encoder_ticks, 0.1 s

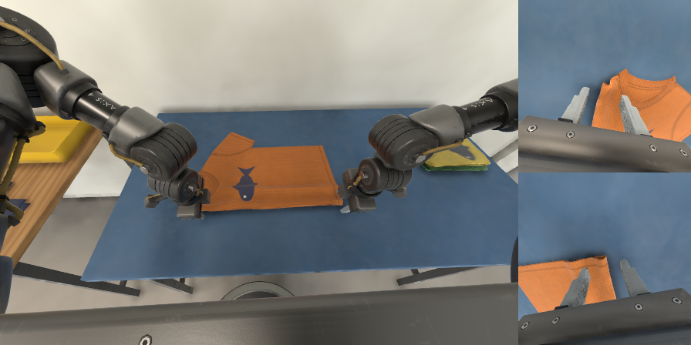R joints 105 40 -124 140 -67 -24 95, 401 -278 842, 23 -1 -97, -97 1 -23, 50. L joints 106 15 -124 135 -63 -21 114, 404 158 841, 22 0 -98, 98 -1 22, 50. Torso joints 677. Base. Head -3 53. Camera 125 -4 1365, 61 -3 -80, -5 -100 0
3237,2507,636,3639,1289,1776,3124,50,3251,2216,639,3589,1326,1812,3351,50,677,0,0,2048,2014,2647

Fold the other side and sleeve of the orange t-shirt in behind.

3280,2518,653,3622,1289,1883,3100,50,3294,2234,651,3574,1352,1909,3313,50,677,0,0,2048,2014,2647
